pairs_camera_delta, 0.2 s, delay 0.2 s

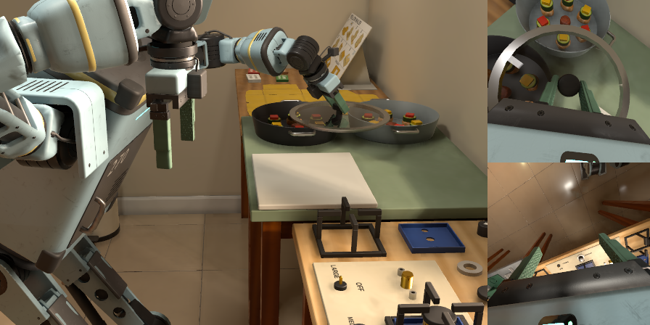R -99 -25 938, 0 93 36, 19 -36 91, 110. L 271 -159 1798, 55 63 55, 45 32 -83, 39. Base. Camera 629, 0 -93 -36

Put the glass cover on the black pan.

R: position x=-1 y=+0 z=+0 | L: position x=-68 y=-30 z=+73 rotation rx=+0.1 ry=-0.3 rz=-0.2 grip=-12
